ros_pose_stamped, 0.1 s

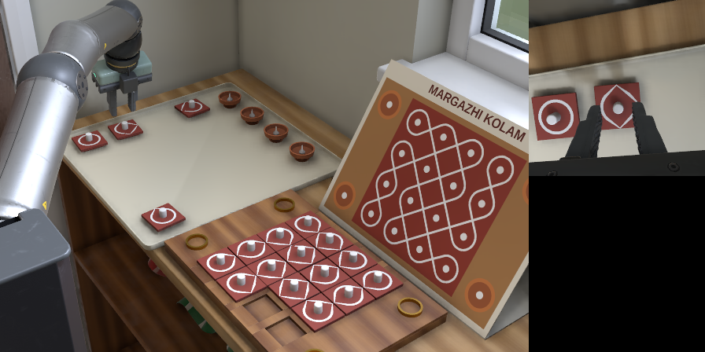R 652 -472 69, 27 -3 -96, -10 -100 0, 31. Camera -678 102 851, 68 -48 -56, -58 -82 0
pose: {position: {x: 0.6515, y: -0.4721, z: 0.0689}, orientation: {x: 0.990, y: -0.047, z: 0.136, w: 0.009}}
gripper: {position: 0.0306}

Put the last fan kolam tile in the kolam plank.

pose: {position: {x: 0.6522, y: -0.4732, z: 0.0682}, orientation: {x: 0.989, y: -0.047, z: 0.138, w: 0.010}}
